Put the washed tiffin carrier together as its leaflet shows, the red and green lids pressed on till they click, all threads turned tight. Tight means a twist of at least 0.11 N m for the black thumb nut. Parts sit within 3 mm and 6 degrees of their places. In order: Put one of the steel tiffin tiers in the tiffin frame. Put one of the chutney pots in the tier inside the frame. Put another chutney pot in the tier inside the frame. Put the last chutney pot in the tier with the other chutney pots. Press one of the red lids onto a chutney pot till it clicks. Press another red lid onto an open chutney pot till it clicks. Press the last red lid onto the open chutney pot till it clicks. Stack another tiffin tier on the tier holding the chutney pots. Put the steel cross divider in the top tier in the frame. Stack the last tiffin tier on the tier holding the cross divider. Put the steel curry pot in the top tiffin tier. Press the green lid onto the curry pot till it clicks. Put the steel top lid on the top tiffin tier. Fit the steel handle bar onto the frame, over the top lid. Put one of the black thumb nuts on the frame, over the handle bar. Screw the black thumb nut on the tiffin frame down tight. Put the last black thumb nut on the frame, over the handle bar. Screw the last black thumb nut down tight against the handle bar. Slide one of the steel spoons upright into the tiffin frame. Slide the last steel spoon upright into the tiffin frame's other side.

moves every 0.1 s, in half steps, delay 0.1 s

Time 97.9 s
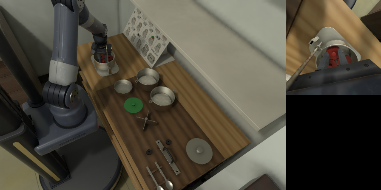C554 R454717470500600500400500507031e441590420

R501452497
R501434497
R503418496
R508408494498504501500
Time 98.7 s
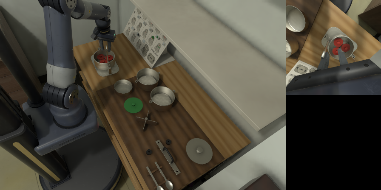C554 R465691467500600500403500524031e440581403

R575518476500536500500
R573522477500534500500
R576524478500534500500
R576524478500536500500
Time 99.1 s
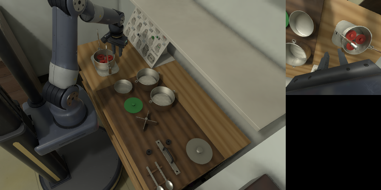C554 R481695462499600500413499549031e448583404

R577524477499536498500
R575522476499534498500
R576522478502534499500
R576522478502536499500
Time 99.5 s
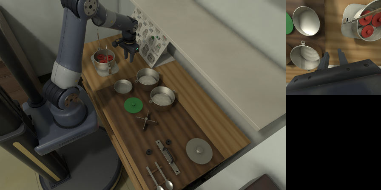C554 R496700458499600500427499568031e455586406

R571520478499534498500
R563516479499530498500
R550512485500524500500
R539510488500516500500
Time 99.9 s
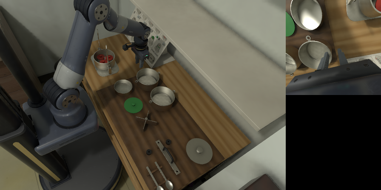C554 R511704453500600500445500584031e464590407

R523506492500510500500
hold
hold
hold
hold
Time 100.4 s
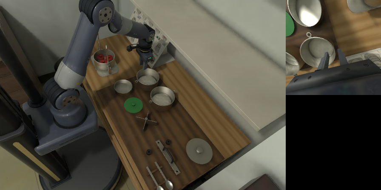C554 R515706452499600500451500587031e468592407

R499498498
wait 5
R497498499
hold
hold
hold
R499514498501498497496
